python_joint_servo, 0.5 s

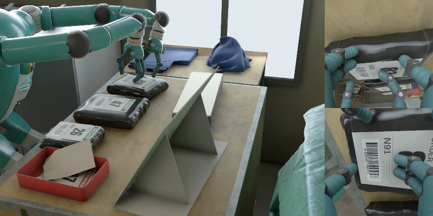R joints 127 29 -78 61 107 -91 89, 557 55 72, -18 10 -98, 86 -47 -21, 56, tips 0 -43 145, 12 30 145, -12 30 146. L joints 114 50 -70 55 -61 91 -7, 620 110 63, -26 -45 -86, 80 -60 7, 64, tips 0 40 145, 12 -39 146, -12 -43 146. Torso joints 284. Base. Camera 794 -1515 713, -6 89 -45, 100 5 -3
right.servo_j([2.213, 0.504, -1.363, 1.065, 1.869, -1.591, 1.546])
right.gripper.move(0.056)
right.move_thumb(0.000, -0.043, 0.145)
right.move_index(0.012, 0.030, 0.145)
right.move_middle(-0.012, 0.030, 0.146)
left.servo_j([1.993, 0.867, -1.229, 0.958, -1.063, 1.581, -0.118])
left.gripper.move(0.064)
left.move_thumb(0.000, 0.040, 0.145)
left.move_index(0.012, -0.039, 0.146)
left.move_middle(-0.012, -0.043, 0.146)
torso.move(0.284)
base.move(0.000, 0.000, 0.000)

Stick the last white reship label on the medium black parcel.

right.servo_j([2.199, 0.492, -1.377, 1.041, 1.842, -1.578, 1.523])
right.gripper.move(0.059)
right.move_thumb(0.000, -0.036, 0.145)
right.move_index(0.012, 0.040, 0.147)
right.move_middle(-0.012, 0.040, 0.147)
left.servo_j([1.975, 0.852, -1.239, 0.948, -1.074, 1.565, -0.125])
left.gripper.move(0.068)
left.move_thumb(0.000, 0.043, 0.145)
left.move_index(0.012, -0.043, 0.147)
left.move_middle(-0.012, -0.042, 0.147)
torso.move(0.283)
